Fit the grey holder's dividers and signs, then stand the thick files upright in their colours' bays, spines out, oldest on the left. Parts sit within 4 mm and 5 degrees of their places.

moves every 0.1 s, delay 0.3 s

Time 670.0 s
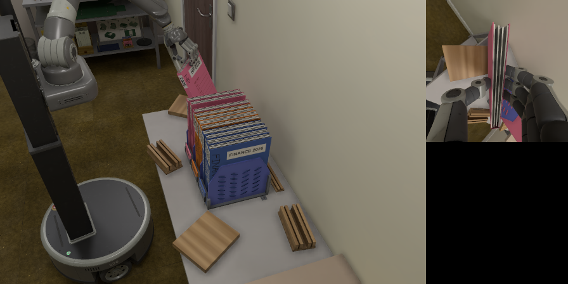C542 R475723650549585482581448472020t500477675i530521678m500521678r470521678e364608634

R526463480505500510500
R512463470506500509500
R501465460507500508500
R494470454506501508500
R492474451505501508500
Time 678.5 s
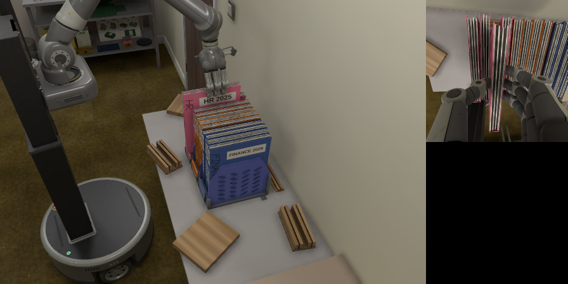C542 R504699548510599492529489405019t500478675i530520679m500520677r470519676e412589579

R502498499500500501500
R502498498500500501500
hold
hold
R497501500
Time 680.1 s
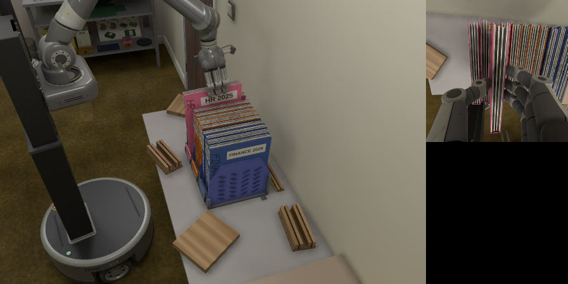C542 R505698549514599492529489405019t500478675i530521679m500521678r470521679e410587579

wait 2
R493493499501500496500
R488492498502500492500
R492498499502500493500
R500508501501500496500
R501517501500500498500
R496519499500500498500
R492516497501500497500t500520492i500490496r500487495
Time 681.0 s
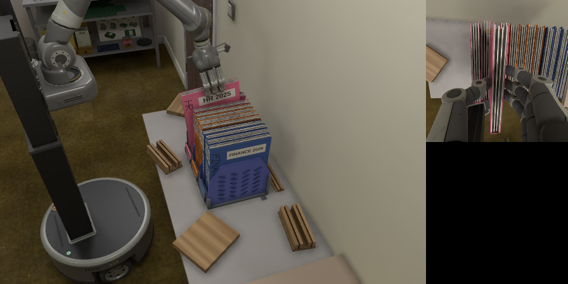C542 R502697548522597495528489405019t500478675i530521679m500521678r470521679e404583576

R492513497
R495507499500500498500
hold
R498497500
hold
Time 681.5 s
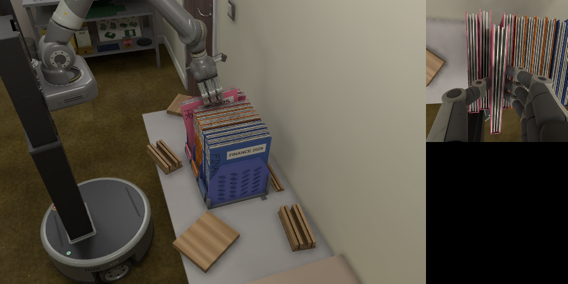C542 R501708547525597496528489405019t500478675i530521679m500521678r470521679e407584575

hold
hold
R499497501500500499500
hold
R499498501500500499500
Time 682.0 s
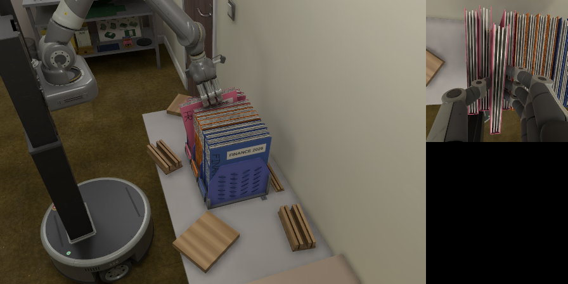C542 R501709547526596496528489405019t500478675i530521679m500521678r470521679e406584575

hold
R500498500501500499500
R500501499t500515494i500492497m500492497r500490496
R500501499t500505498i500497499m500497499r500497499
Rt500499500i500501500m500501500r500501501
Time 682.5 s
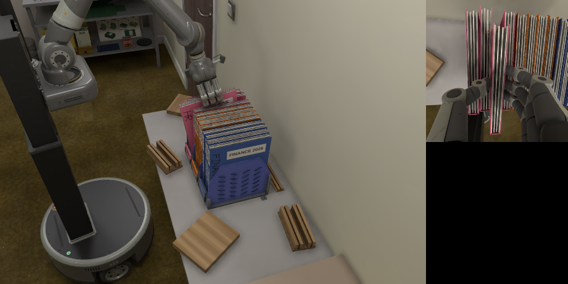C542 R500709548527596496528489405019t500478675i530521679m500521678r470521679e406584575

Rt500498500i500502500m500502500r500502501
Rt500498500i500504500m500504500r500504501
Rt500498500i500504500m500504500r500505501
Rt500499500r500506500
R500501499
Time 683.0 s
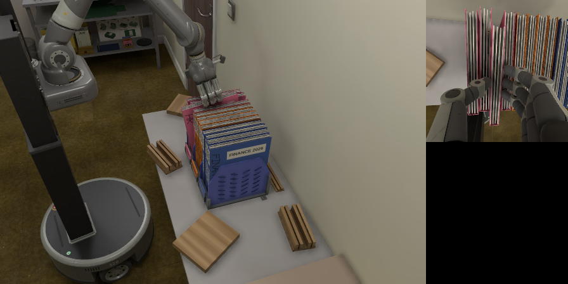C542 R501709548527596496528489405024t500476675i530523679m500523678r470521679e406584575

Rm500501500r500505501
Rr500504501
R500500501r500504501
R500498501r500504501
R500497501
Rt500499500i500501500r500501500
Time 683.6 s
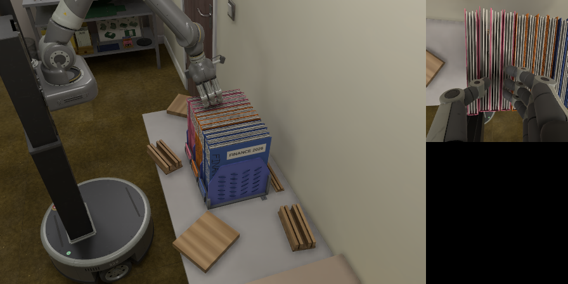C542 R501709547527596497528489405028t500474675i530526679m500526678r470525678e406584574

Rt500498500i500501499r500499499
R500499500i500500499r500498499
Rr500498499
R500497500
R500487500t500499501
R500476500
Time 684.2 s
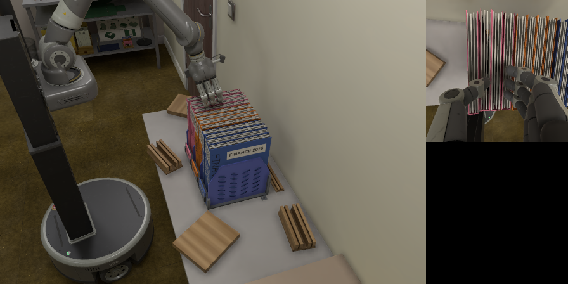C542 R501708548527596497528489405030t500473675i530527678m500526678r470528679e406583574

R499473500
R499476500
R500486500
R500495500
hold
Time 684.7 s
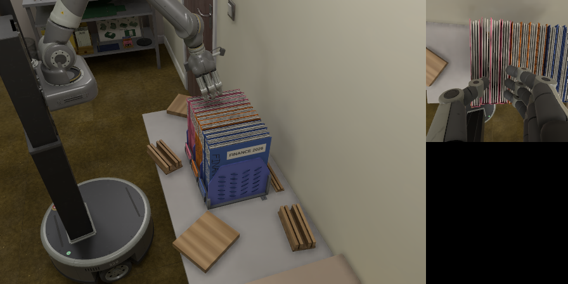C542 R500699548528596497528489405031t500472676i530526678m500526678r470527678e401580574

hold
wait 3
R501500500
hold
hold
hold
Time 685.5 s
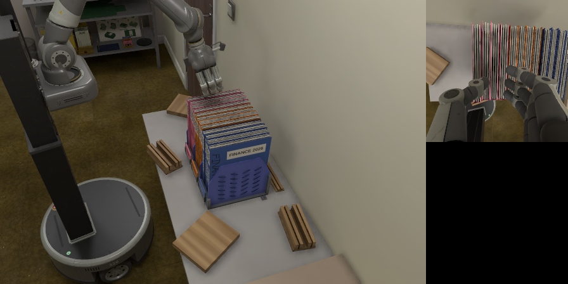C542 R500696548527596497528489405031t500472676i530526678m500526678r470527678e399579574

R500500499 B502500496
B507500481
B513500463
R501501498 B518499450
B519499447
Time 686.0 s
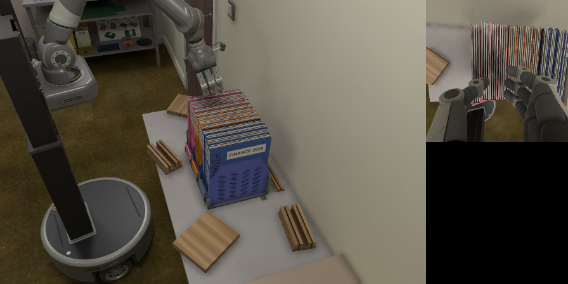C542 R501696546527596497527489404031t500472676i530526678m500526678r470527678e400580574

B516499455
B510500471
R499499501
R499499502
hold
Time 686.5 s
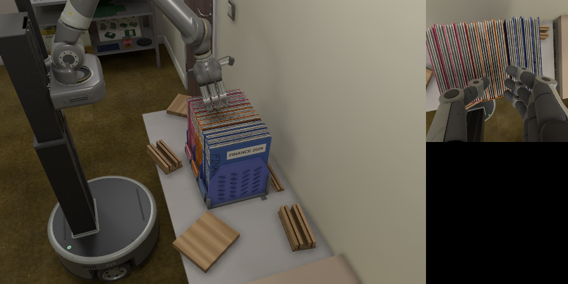C542 R507696522526596492510489401031t500472676i530526678m500526678r470527678e411580567

hold
hold
R500500500
hold
hold
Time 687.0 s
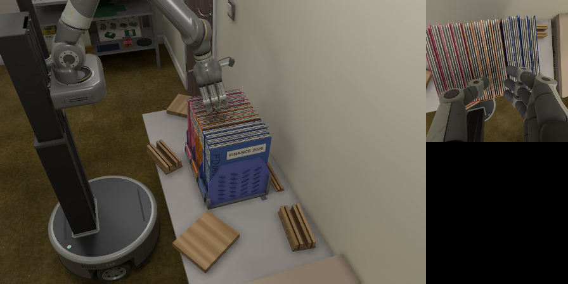C542 R506696521526596492509489401031t500472676i530526678m500526678r470527678e412580566

R509501511501499500500
R518503523501497501500
R525505534501496502500
R529506541502496502500
R531505543502495501500
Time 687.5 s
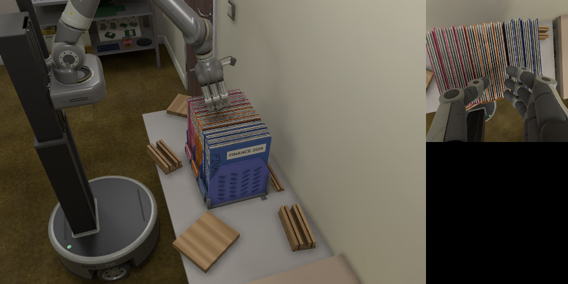C542 R509696524526596493510490401031t500472676i530526678m500526678r470527678e413580566

R531505543502495501500
R531505543503495501500
R531506543503495501500
R531506542502495501500
R530507542502495500500
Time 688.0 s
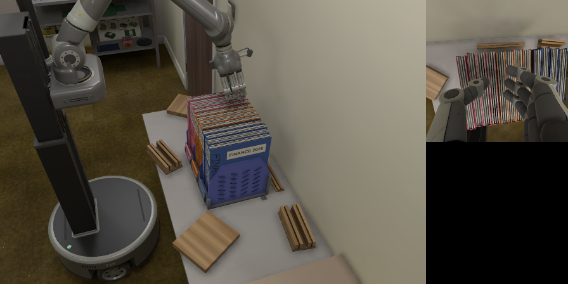C542 R525699548523597498519494402031t500472676i530526678m500526678r470527678e423588574

R529510541503495500500
R526513536503495501500
R516518521
R505520507501499500500
R498513500
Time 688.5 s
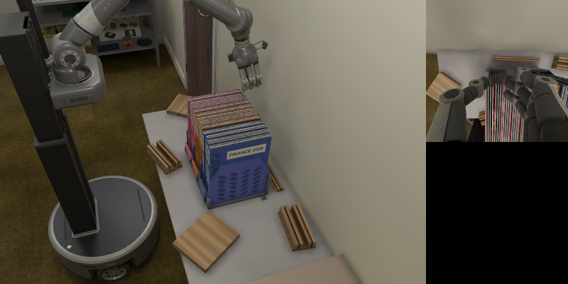C542 R542704571520598505529499404031t500472676i530526678m500526678r470527678e435600580

R496505498
R496501499
R496500499
Rr500499500
R497499499
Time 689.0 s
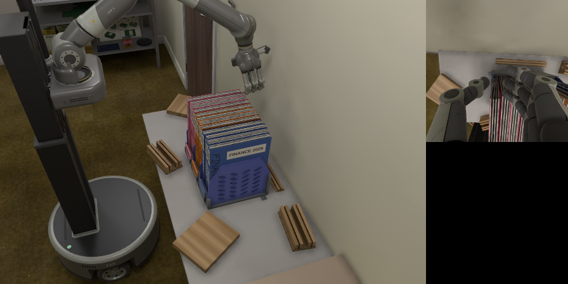C542 R544710575519598506530500405031t500472676i530526678m500526678r470527678e439606581

R499497499
R502495496
R507496483
R512499472
R511503471
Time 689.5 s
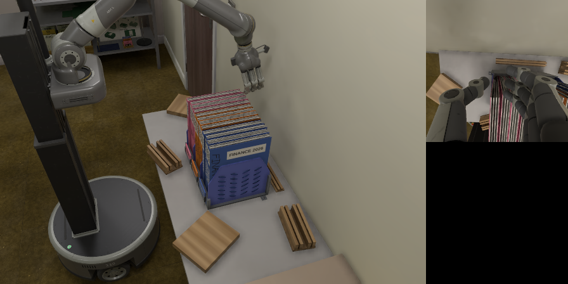C542 R543709575520598506531500405031t500472676i530526678m500526678r470526678e438605581

R507505478
R501504489
R497502496
R497501498
R497500499
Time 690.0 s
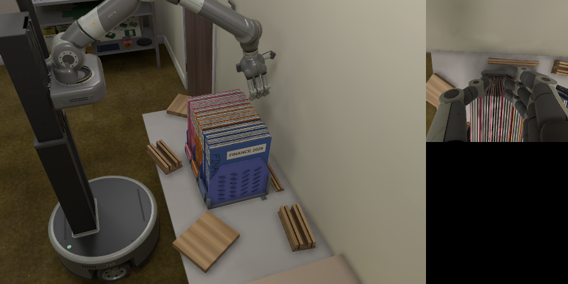C542 R548710562519598506530500405031t500472676i530526678m500526678r470526678e443609575

R498499499500500500500
R499498498
R502496494
R506495487
R512497473
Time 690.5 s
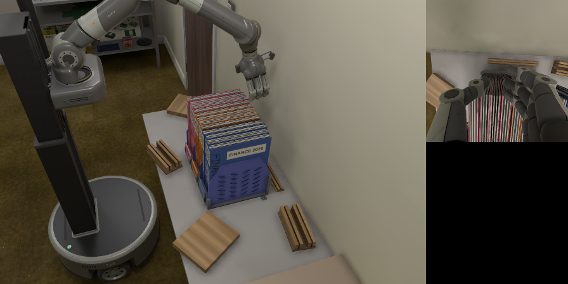C542 R547710562520598507531500405031t500472676i530526678m500526678r470526678e442608574

R516500461
R514503461
R509505471
R502504485
R497503495
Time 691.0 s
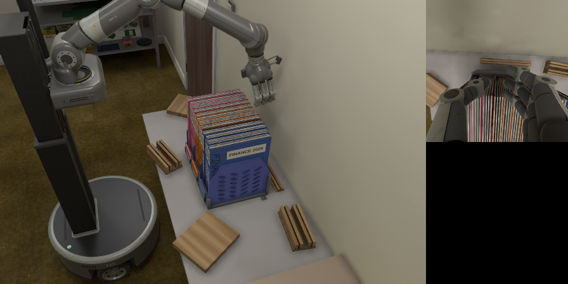C542 R553709548519598506530500405031t500472676i530526678m500526678r470526678e447612568

R496501499
hold
R498500499
R498498499
R500496497
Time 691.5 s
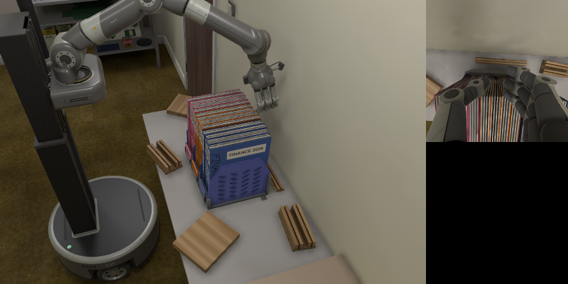C542 R554710542520598507531500405031t500472676i530526678m500526678r470526678e449615563

R504494491
R510496478
R515500465
R516501459
R514501461
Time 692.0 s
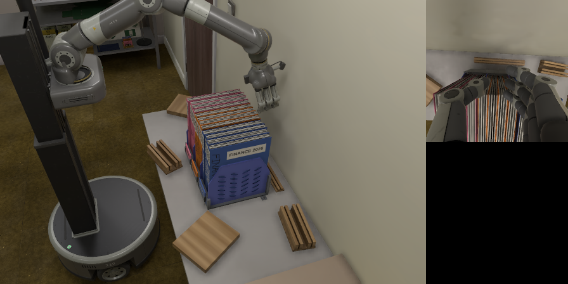C542 R555708539520598506531500405031t500472676i530526678m500526678r470526678e449615562

R506504476
R498506492
R496503499
R497501500
R497501499
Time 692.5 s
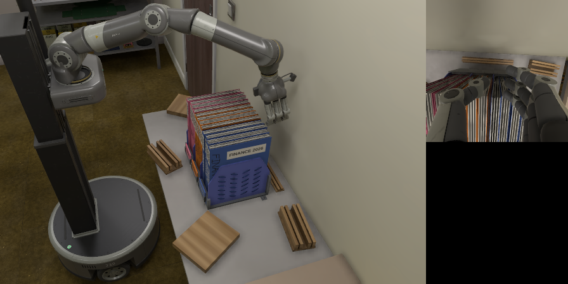C542 R561710522519598507531501405031t500472676i530526678m500526678r470526678e455628548

hold
R498498500
R500495500
R501489500
R502485500
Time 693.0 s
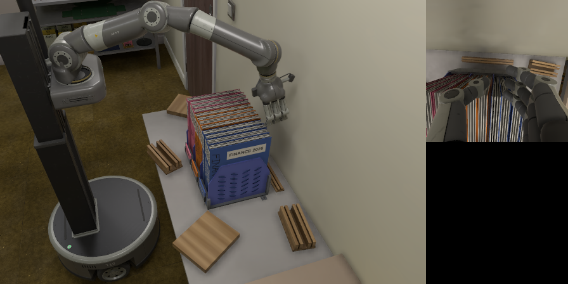C542 R560710522520598507531500405031t500472676i530526678m500526678r470526678e454626549

R501489501
hold
hold
hold
R487497498t500497500i500502500m500502500r500503500
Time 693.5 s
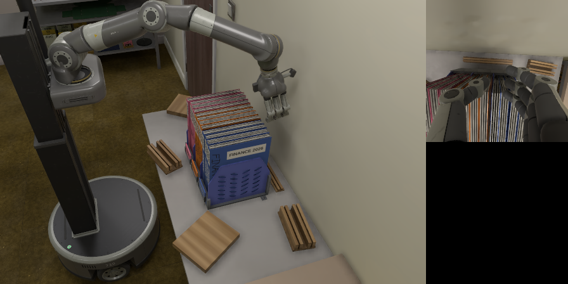C542 R560705522520598507530500405031t500472676i530526678m500526678r470526678e454626548

R472494495501500500500t500496500i500503500m500503500
R458490494i500504500m500504500r500504500
R450490493501500501500t500497500
R447491494t500497500i500503500m500503500r500503500
R447491494501499501500t500497500i500503500m500503500r500503500
R447491494t500497500i500503500m500503500r500503500
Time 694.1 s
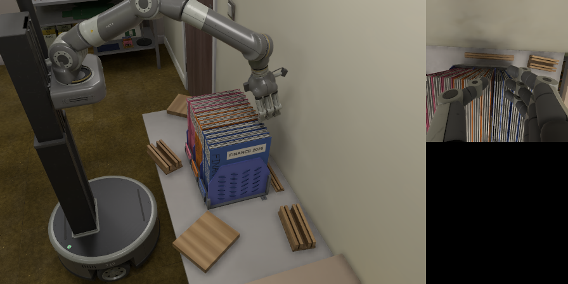C542 R550703520520598507530501405037t500469676i530529678m500529679r470529678e447612551

R447491494t500497500i500503500r500503500
R447491495t500497500i500503500m500503500r500503500e466472505
R447491496t500497500r500503500
R447491496i500502500m500503500
R447491495499500501500
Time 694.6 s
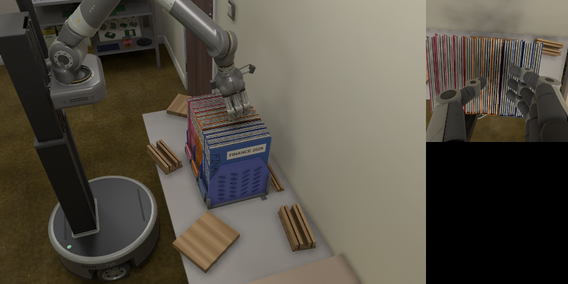C542 R520698517520598509531502405045t500465676i530533678m500533679r470533678e427589553

R448491496
R450492498499501501500
R459494498
R471496498499500501500
R485498498
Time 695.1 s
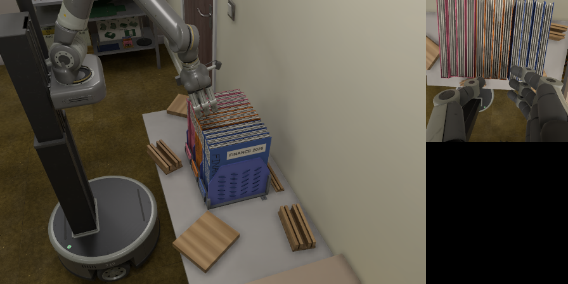C542 R491693514521598508531501405051t500462676i530536678m500537679r470536678e404575554

R495499499
hold
hold
hold
R511500508
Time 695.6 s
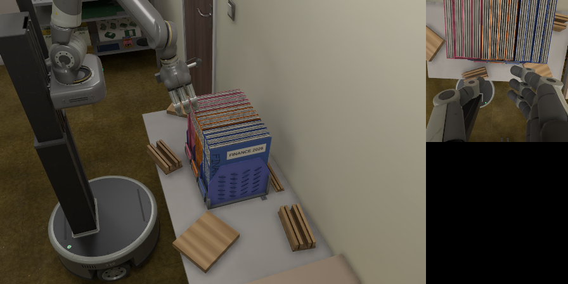C542 R477692514520598506531500405051t500462676i530536678m500537679r470536678e392571553

R524502516
R534504524499501501500
R540504528
R542504531
R542505531500500500500
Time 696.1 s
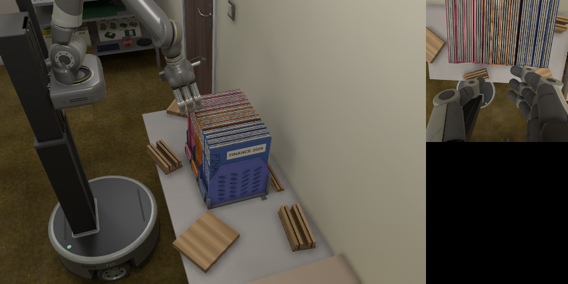C542 R482692517520598507531500405051t500462676i530536678m500537679r470536678e395572555

R542506530
R542506530
R542506530
R542506530
R542507530
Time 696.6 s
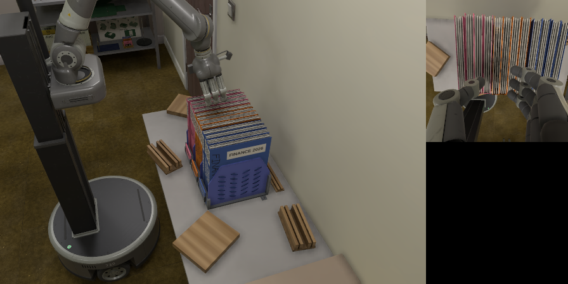C542 R505695534518598505530500405051t500462676i530536678m500537679r470536678e411579561

R542507530
R542507529500499498500
R541509529
R539513527501500498500
R535517524
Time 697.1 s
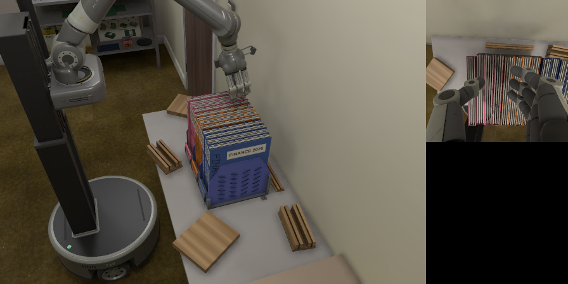C542 R528698551518598505530500405051t500462676i530536678m500537679r470536678e428591569

R521520514
R507521504
R498514499
R495506498
R496501498
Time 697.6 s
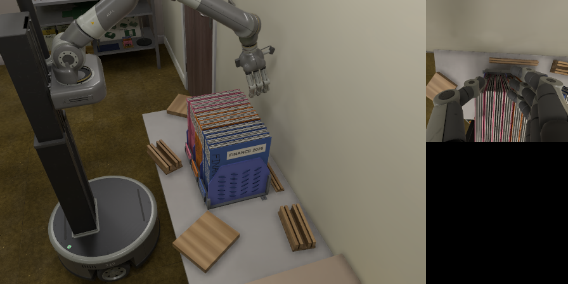C542 R547707565519598506531500405051t500462676i530536678m500537679r470536678e441606574

R496500499
R496500498
R496500498m500500499
R497500498
R498499499
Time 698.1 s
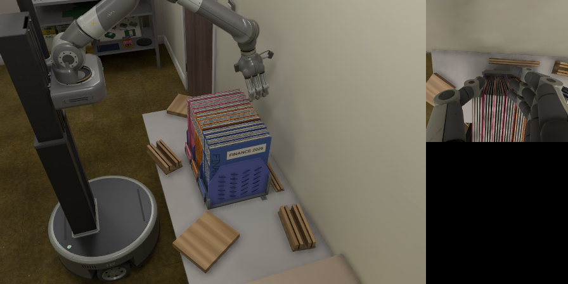C542 R546710564520598506531500405051t500462676i530536678m500537679r470536678e441606574

R498497503r500501499
R498495510
R497496524
R496499533
R494503526
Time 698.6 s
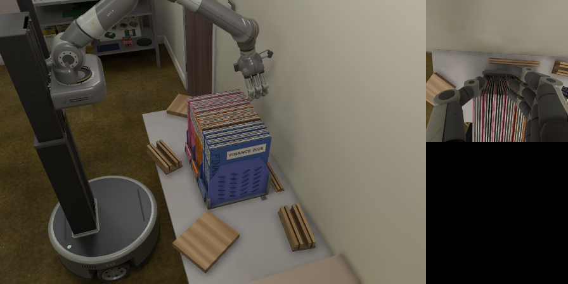C542 R546710565520598506531500405051t500462676i530536678m500537678r470537678e441606574

R494506512r500499501
R495505502
R495502500
R495501500
R495501499
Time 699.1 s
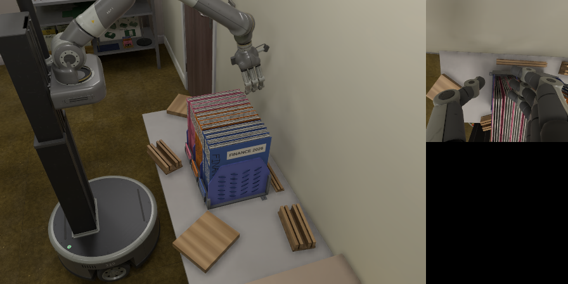C542 R543710577520598506530500405051t500462676i530536678m500537678r470537678e438605580

R496501498
hold
R498500499
R499496500
R501490500
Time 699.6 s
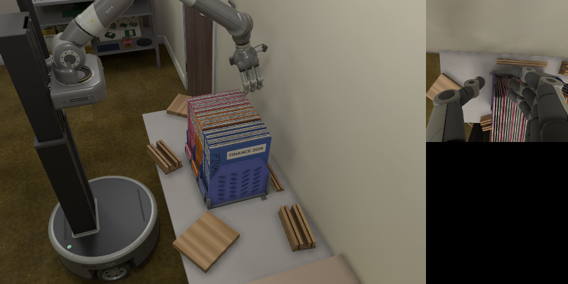C542 R542710577521598506531499405051t500462676i530536678m500537678r470536678e437603580

R503486501
R503490501
R501496500
hold
hold
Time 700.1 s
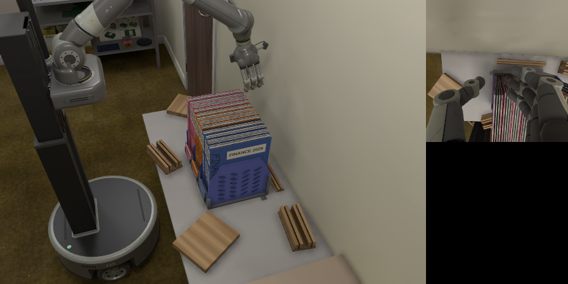C542 R542706577520598506531500405051t500462676i530536678m500537678r470536678e437603580

hold
R492499490
R482497480501500501500
R472494470502499501500
R467493464
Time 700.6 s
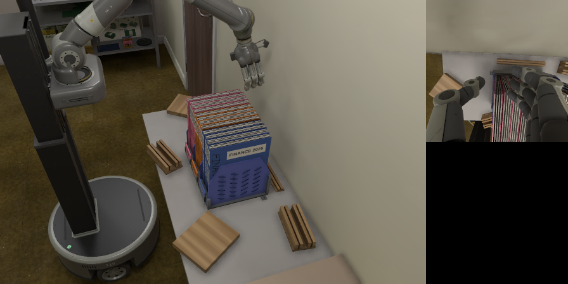C542 R542705577520598506531500405051t500462676i530536678m500537678r470536678e437603580

R465493463
R465493464501500501500
R465493465
R464493464
R463493464
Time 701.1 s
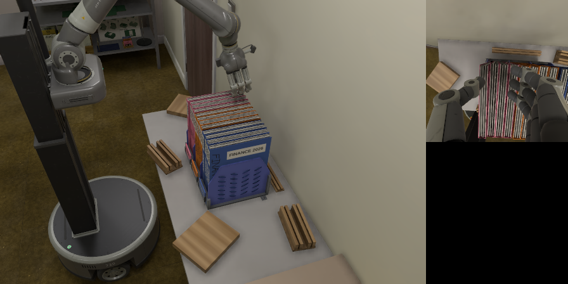C542 R526702559520598508531502405051t500462676i530536678m500537678r470536678e427591572

R463492465500499500500
R463492466
R463492466500500501500
R463492467
R462492467499501501500
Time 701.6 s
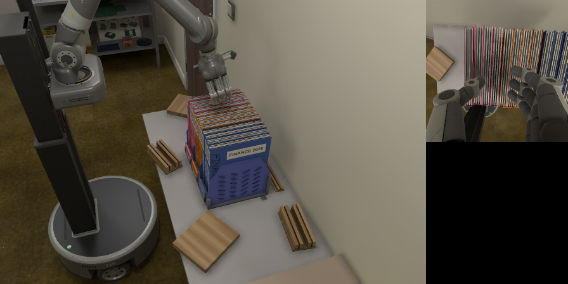C542 R506698539520598510532503405051t500462676i530536678m500537678r470536678e414580562

R462491468
R464491470498501500500
R471493476
R479496484499500501500
R489498491
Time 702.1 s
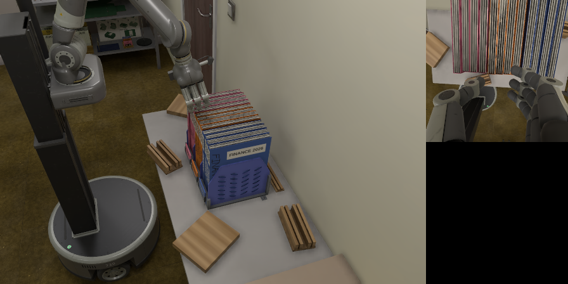C542 R484693520520598508531502405051t500462676i530536678m500537678r470536678e399573555

R497499497
hold
hold
R512501508
R524503517
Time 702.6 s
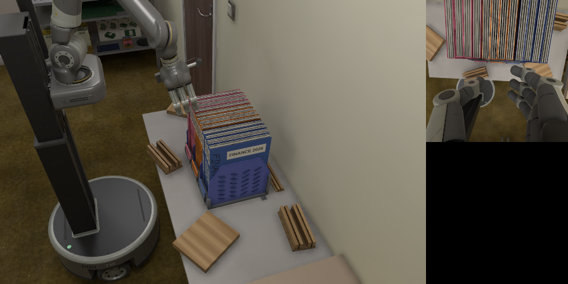C542 R477691514520598507531500405051t500462676i530536678m500537678r470536678e392571553

R536504525499500501500
R542504530
R544505532
R544506532
R544506531
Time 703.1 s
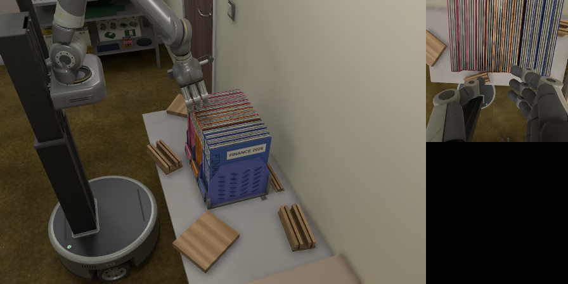C542 R489692522519598506531500405051t500462676i530536678m500537678r470536678e398573555

R543506531
R543506531
R544506531
R544507531
R543508530
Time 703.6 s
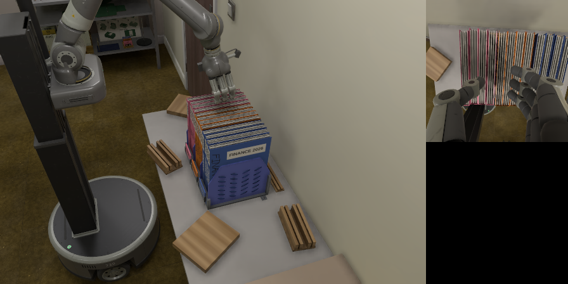C542 R513696540518598506531500405051t500462676i530536678m500537678r470536678e415581562

R543509530
R542510530500500498500
R537516525501500498500
R529521519
R514521509
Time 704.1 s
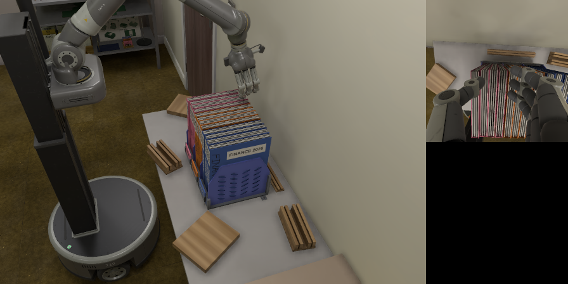C542 R537700558518598506531500405051t500462676i530536678m500537678r470536678e432595570

R501517501
R494508497
R494502496
R495501497
R494501497r500501500
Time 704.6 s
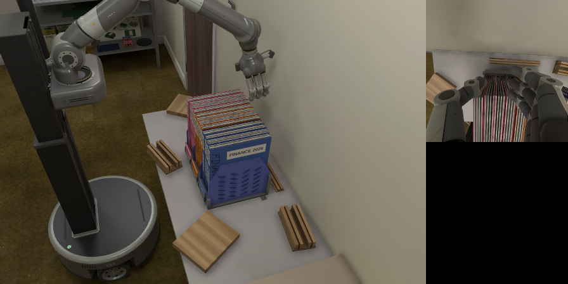C542 R547710565519598506531500405051t500462676i530536678m500537678r470536678e442607573

hold
R495502497
R496501497r500501500
R497499499
R498498506
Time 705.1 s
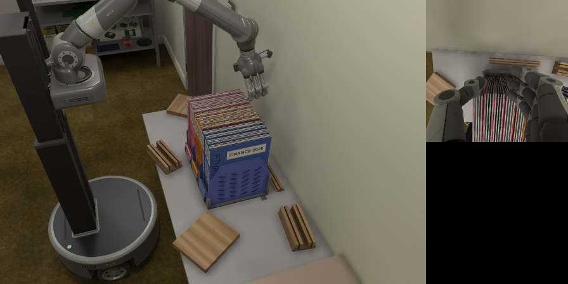C542 R546710564520598507532500405051t500462676i530536678m500537678r470536678e441605573

R497497515r500501500
R495497527
R495499534
R495504523r500499500
R495506507
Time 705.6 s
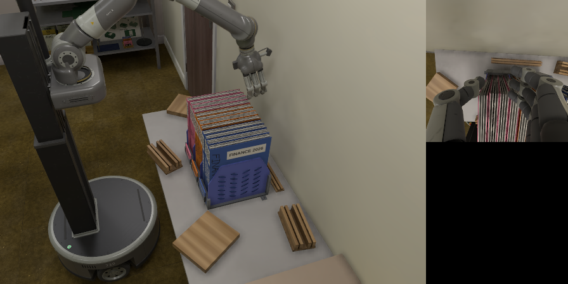C542 R545709569520598507531500405051t500462676i530536678m500537678r470537678e440605574

R495504498
R495501497
R494501498
R494502498r500501500
hold
